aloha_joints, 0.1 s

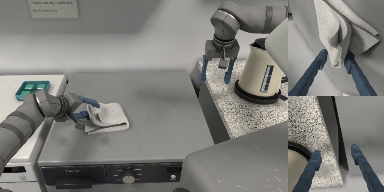R joints 104 48 -101 102 -130 105 -136, 580 -285 1021, 21 -15 -97, 40 91 -6, 70. L joints 64 41 -73 75 -92 43 -165, 729 150 905, 49 -63 -60, 6 71 -70, 40. Camera -50 261 1497, 76 -32 -57, -39 -92 0
[1.118, 0.710, -1.267, 1.305, -1.602, 0.746, -2.889, 0.32, 1.808, 0.836, -1.766, 1.776, -2.264, 1.839, -2.380, 0.56]

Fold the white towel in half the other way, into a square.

[1.243, 0.744, -1.346, 1.298, -1.665, 0.921, -2.913, 0.32, 1.836, 0.882, -1.751, 1.890, -2.224, 1.862, -2.398, 0.56]
